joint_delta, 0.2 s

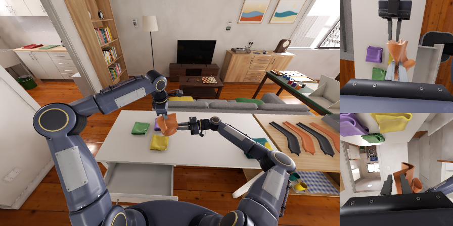R joints 44 79 74 85 -14 51 94, 539 -24 1056, -1 99 -17, -100 -1 -1, 20. L joints 9 39 61 80 -49 85 -38, 501 50 1181, 16 -14 -98, -99 -2 -16, 8. Torso joints 575. Base. Camera 58 4 1597, 75 4 -66, 5 -100 0

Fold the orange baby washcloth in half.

R499498499500500500502500 L500500500500500500499498 B500500500
